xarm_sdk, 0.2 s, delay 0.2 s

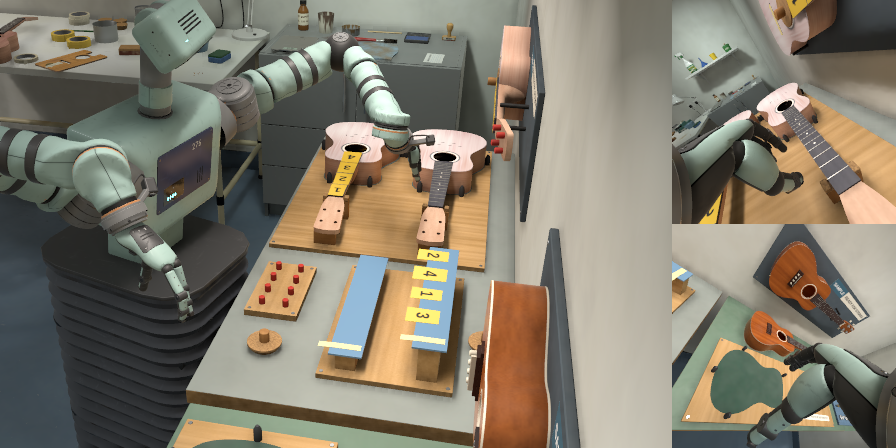R 382 -433 287, 0 0 -100, 97 -25 0, 81, tips 13 -10 103, 18 89 104, 3 90 105. L 453 430 138, 25 13 -96, 29 -95 -6, 19, tips 13 -22 104, 13 -70 105, 5 -37 62. Base. Camera 1005 -1164 934, -38 79 -49, 90 44 2
right.set_servo_cartesian([381.9, -433.2, 286.9, 179.9, -0.1, 75.2])
right.set_gripper_position(850)
right.move_thumb(12.6, -10.3, 103.3)
right.move_index(17.8, 89.0, 104.3)
right.move_middle(3.4, 89.6, 105.3)
left.set_servo_cartesian([453.3, 429.6, 137.6, -176.7, -16.3, 16.2])
left.set_gripper_position(196)
left.move_thumb(12.7, -21.9, 104.4)
left.move_index(12.9, -69.7, 105.4)
left.move_middle(5.4, -36.6, 62.4)
base.move(0.0, 0.0, 0.0)

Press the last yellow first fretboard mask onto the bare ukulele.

right.set_servo_cartesian([381.1, -433.9, 287.0, 179.8, -0.1, 75.2])
left.set_servo_cartesian([472.0, 354.3, 138.6, -188.2, -19.3, 33.1])
left.set_gripper_position(61)
left.move_thumb(13.2, -26.7, 103.4)
left.move_index(13.4, -57.8, 105.0)
left.move_middle(5.4, -36.6, 62.6)
base.move(0.1, 0.0, 0.0)
